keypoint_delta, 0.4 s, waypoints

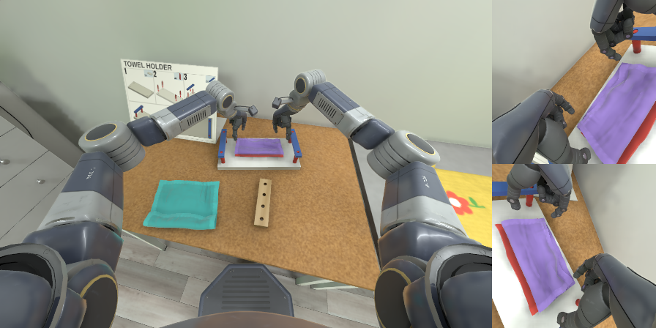R 152 468 533, 13 96 -24, -47 28 84, 43, tips 15 7 125, 15 86 126, 6 44 74, -10 41 66, -21 39 60. L -29 479 550, -3 100 -8, -39 -9 -92, 43, tips 15 -7 124, 15 -86 126, 6 -44 74, -10 -40 66, -21 -39 60. Base. Head 0 52. Camera 1373, 0 79 62, 100 0 0

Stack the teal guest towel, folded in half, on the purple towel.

R480465439495503503497500505t500500500i500500500m500500499r500501500l500500499 L482456444499499495503500503t499501501i500500500m500500500r500500500l501500500 B500500500
